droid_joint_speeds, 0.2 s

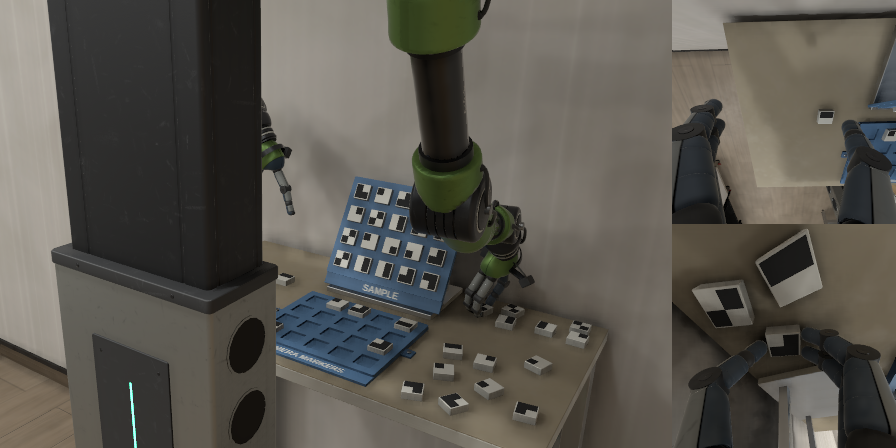R joints -4 20 56 -2 -33 -152, 652 -145 20, 8 26 -96, -96 27 0, 37, tips 0 -28 145, 12 27 146, -12 27 146. L joints 25 36 54 36 -111 65, 614 400 158, -1 0 -100, -13 -99 0, 126, tips 0 75 145, 12 -74 147, -12 -74 147. Torso joints 775. Base. Camera -629 -540 632, 81 49 -32, 52 -85 3

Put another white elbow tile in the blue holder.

[0.00, 0.00, 0.01, 0.00, -0.01, 0.00, 0.67, 0.000, 0.000, 0.000, 0.000, 0.007, -0.001, 0.000, 0.000, 0.000, 0.00, 0.00, 0.00, 0.00, 0.00, 0.00, 0.00, 0.000, 0.000, 0.000, 0.000, 0.000, 0.000, 0.000, 0.000, 0.000, 0.000, 0.000, 0.000, 0.00]
